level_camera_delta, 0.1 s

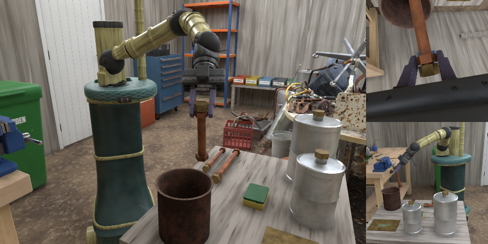R 47 174 608, -11 72 -69, 98 -3 -18, 36. Camera 500, 0 31 95, 100 0 0

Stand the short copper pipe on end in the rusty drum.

R471493459485498505464
